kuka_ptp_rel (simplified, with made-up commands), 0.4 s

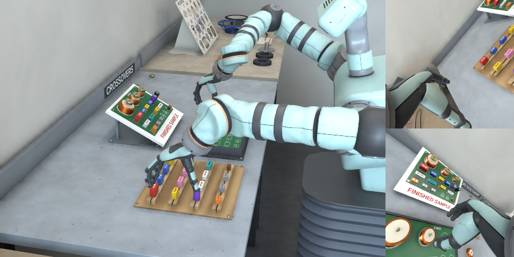R joints 124 51 -93 110 -138 108 -102, 534 -86 967, 0 0 -100, 88 -47 0, 52, tips 13 7 105, 18 71 106, 3 71 106. L joints 75 121 -62 111 119 -56 30, 475 470 995, 0 0 -100, -100 1 0, 81, tips 13 10 103, 18 -89 104, 3 -90 105. Torso joints 155. Base. Camera 209 1340 1538, 23 -88 -41, -97 -25 1

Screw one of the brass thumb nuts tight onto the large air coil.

R: PTP_REL {A1 0.73, A2 0.26, A3 0.19, A4 -0.14, A5 0.60, A6 0.34, A7 -0.66}
R: GRIP(51.6)
